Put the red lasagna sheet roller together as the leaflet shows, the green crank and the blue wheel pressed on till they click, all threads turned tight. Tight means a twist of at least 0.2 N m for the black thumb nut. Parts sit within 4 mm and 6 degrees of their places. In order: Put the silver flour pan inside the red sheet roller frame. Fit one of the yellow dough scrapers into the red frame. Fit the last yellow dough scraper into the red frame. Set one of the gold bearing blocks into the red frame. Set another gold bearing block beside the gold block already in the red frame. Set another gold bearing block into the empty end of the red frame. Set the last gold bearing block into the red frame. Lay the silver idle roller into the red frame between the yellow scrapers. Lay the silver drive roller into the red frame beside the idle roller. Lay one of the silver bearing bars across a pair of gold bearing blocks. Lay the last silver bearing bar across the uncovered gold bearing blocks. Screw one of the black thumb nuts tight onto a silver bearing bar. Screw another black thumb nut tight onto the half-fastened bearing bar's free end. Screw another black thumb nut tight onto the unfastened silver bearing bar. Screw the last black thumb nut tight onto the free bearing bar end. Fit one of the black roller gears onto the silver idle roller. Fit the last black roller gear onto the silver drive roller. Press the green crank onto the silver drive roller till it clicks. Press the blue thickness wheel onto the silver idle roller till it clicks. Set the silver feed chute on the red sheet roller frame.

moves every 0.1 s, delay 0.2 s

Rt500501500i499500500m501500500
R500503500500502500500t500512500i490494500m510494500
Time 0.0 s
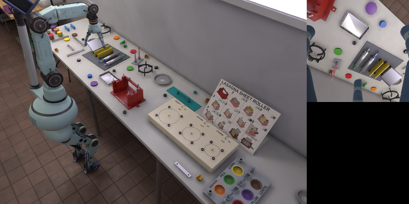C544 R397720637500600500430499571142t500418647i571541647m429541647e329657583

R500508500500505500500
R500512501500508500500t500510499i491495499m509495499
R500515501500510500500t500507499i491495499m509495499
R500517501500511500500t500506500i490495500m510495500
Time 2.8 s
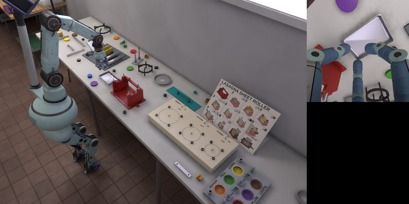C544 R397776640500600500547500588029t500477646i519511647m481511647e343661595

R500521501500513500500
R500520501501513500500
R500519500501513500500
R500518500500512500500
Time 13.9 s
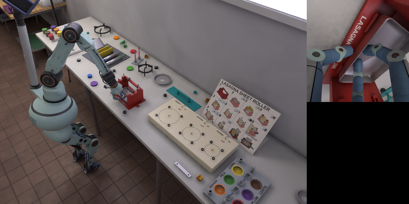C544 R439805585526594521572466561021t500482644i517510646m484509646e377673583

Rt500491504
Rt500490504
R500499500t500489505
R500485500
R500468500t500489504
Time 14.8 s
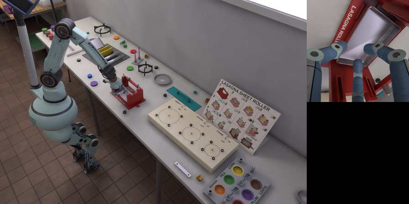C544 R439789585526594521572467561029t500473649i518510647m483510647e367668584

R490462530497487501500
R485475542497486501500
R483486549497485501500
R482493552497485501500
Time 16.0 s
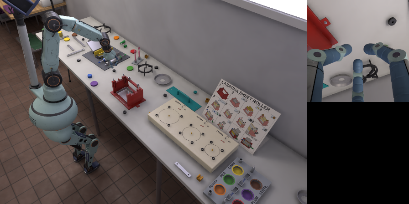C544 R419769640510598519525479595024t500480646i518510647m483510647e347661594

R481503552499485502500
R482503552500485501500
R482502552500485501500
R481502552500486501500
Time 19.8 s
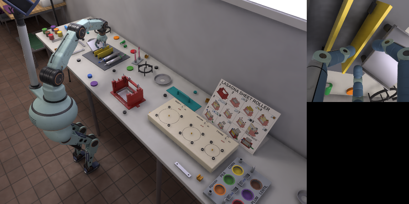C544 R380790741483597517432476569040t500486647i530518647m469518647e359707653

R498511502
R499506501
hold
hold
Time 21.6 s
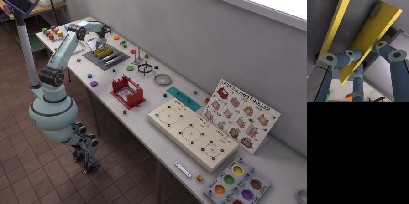C544 R379797743484597517432476569023t500498644i524514651m476515651e359709655

R503456493500507500500
R508454485500512500500
R515459474500514501500
R519468465499514501500
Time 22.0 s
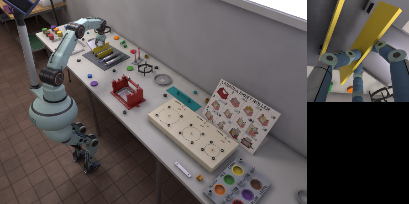C544 R379786742485597518435476572023t500497644i524514651m476514651e358703652

R523476459499514501500
R524482457499514500500
R524488455499514500500
R525491454499514500500
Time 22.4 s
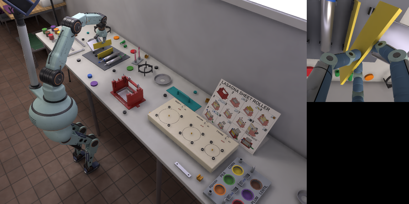C544 R387771727488597521452476585023t500497644i524514651m476514651e358688639

R525493455499514500500
R525494454499514500500
R525494454500514501500
R525494454500514500500
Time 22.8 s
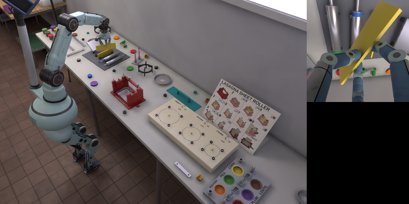C544 R398766707492597523472476593023t500497644i524514651m476514651e358677624

R525494454499514500500
R525494455499515500500
R525494455499515500500
R525493454500514500500
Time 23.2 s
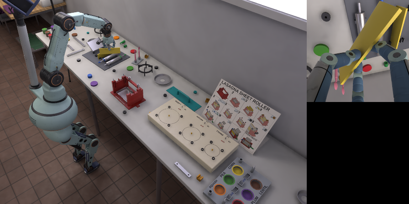C544 R409764687497597524493475597023t500497644i524514651m476514651e357670612

R525494455500514499500
R525494454499514499500
R525494454499514500500
R525494455500514500500
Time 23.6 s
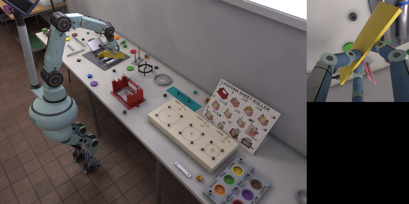C544 R420761667502597525514475596023t500497644i524514651m476514651e355666603

R525494455500514499500
R525494454500515499500
R525494454500515499500
R525494455500514499500
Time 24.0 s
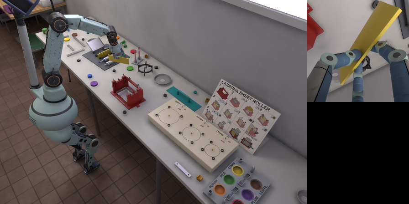C544 R431759646508597524534474590023t500497644i524514651m476514651e353664597

R525494455500514499500
R525495454500515499500
R525496454500515499500
R525497455500514499500
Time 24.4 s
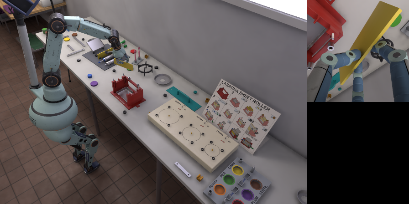C544 R441756626514596523553473581023t500497644i524514651m476514651e354663593

R524501456500514499500
R521506461500513499500
R514514475499509499500
R506519489499504500500
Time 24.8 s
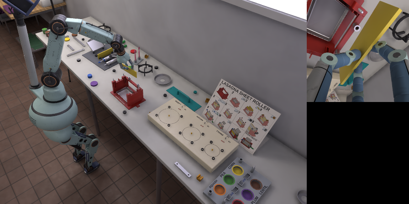C544 R452755606520596520569472567023t500497644i524514651m476514651e359664589

R501513497
hold
R500500500500500499500
hold
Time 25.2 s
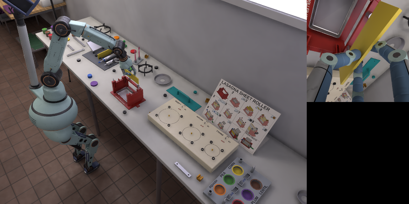C544 R456761599521596518574472561023t500497644i524514651m476514651e363666588

hold
R499505500
R497511500501501501500
R496514499502501501500
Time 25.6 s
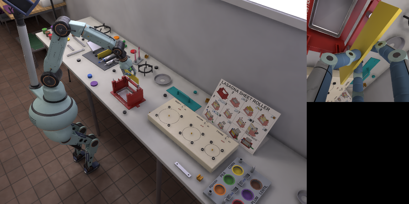C544 R456761599522596518574471561023t500497644i524514651m476514651e363666588

R497512499
R498508500501500500500
R499506501
R500504500
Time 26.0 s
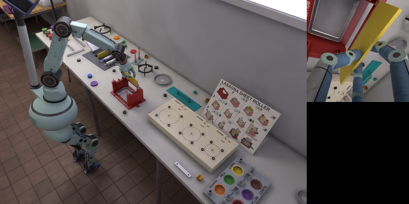C544 R455766598522596520575471560023t500497644i524514651m476514651e364667588

R500504499
R501503499
R501501499
R501500499
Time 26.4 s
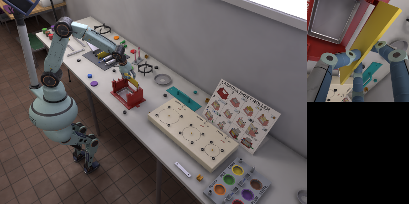C544 R455769598521596520575471560023t500497644i524514651m476514651e365667588

R500500499499500500500
R500502500498500499500
R499504501
R499505502499500499500
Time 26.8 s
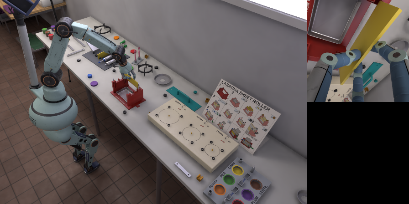C544 R455769598521596520575471560023t500497644i524514651m476514651e366667588

R499505501499500499500
hold
hold
R500500500
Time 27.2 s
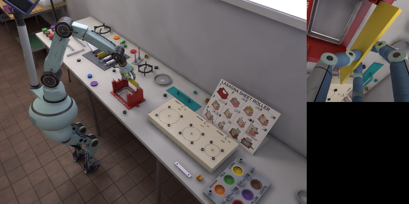C544 R455771598523596518574471560023t500497644i524514651m476514651e366667588

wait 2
R500502500
R500505500
R500511500
R500517500
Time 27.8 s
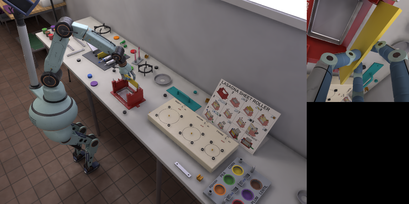C544 R455772598523596518574471560023t500497644i524514651m476514651e366667588

R500519500
R500516500
R500512500
R499509500
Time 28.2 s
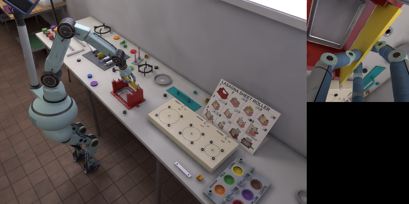C544 R455778598523596518574471560023t500497644i524514651m476514651e369669589

R499505500
hold
R500500500
hold
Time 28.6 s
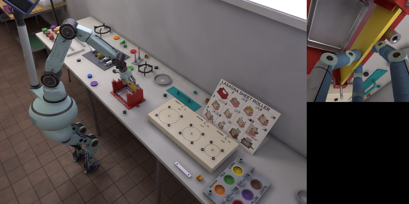C544 R455782598523596518574471560023t500497644i524514651m476514651e371670589

Rt500491502i502501500m498501500
Rt500493500i504502500m496502500
Rt500493500i505503500m495503500
Rt500494501i503502500m497502500
Rt500496502i501501499m499501499
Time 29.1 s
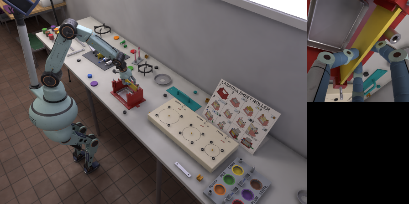C544 R455783598523596518574471560029t500492645i525515651m475515651e371670589

Ri503501499m497502499
Ri504502499m496502499
Ri504502499m496502499
Ri502501498m498501498
